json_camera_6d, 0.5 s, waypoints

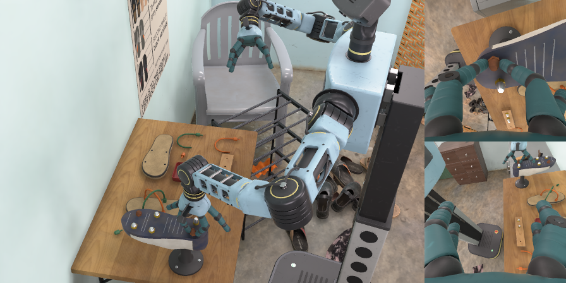R 124 -252 1675, -1 95 -30, -97 6 22, 112, tips 19 -66 131, 19 66 131, -19 66 131, -19 -66 131. L -48 241 1472, 0 75 66, -91 -28 31, 13, tips 18 13 133, 19 -17 132, -19 -91 115, -19 95 113. Base. Camera 1341, 0 -75 -66
{"right": {"position": [0.124, -0.252, 1.675], "rotation": [-0.231, -0.299, -0.926, -0.973, 0.058, 0.224], "gripper": 0.112, "thumb": [0.019, -0.066, 0.131], "index": [0.019, 0.066, 0.131], "middle": [-0.019, 0.066, 0.131], "ring": [-0.019, -0.066, 0.131]}, "left": {"position": [-0.048, 0.241, 1.472], "rotation": [-0.420, 0.602, -0.679, -0.908, -0.281, 0.312], "gripper": 0.013, "thumb": [0.018, 0.013, 0.133], "index": [0.019, -0.017, 0.132], "middle": [-0.019, -0.091, 0.115], "ring": [-0.019, 0.095, 0.113]}, "base": [0.000, 0.000, 0.000]}

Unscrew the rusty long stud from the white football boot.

{"right": {"position": [0.124, -0.252, 1.675], "rotation": [-0.231, -0.299, -0.926, -0.973, 0.058, 0.224], "gripper": 0.112, "thumb": [0.019, -0.066, 0.131], "index": [0.019, 0.066, 0.131], "middle": [-0.019, 0.066, 0.131], "ring": [-0.019, -0.066, 0.131]}, "left": {"position": [-0.070, 0.246, 1.467], "rotation": [0.782, 0.414, -0.465, -0.623, 0.519, -0.585], "gripper": 0.000, "thumb": [0.018, 0.005, 0.130], "index": [0.019, -0.009, 0.130], "middle": [-0.019, -0.092, 0.115], "ring": [-0.019, 0.095, 0.112]}, "base": [0.000, 0.000, 0.000]}
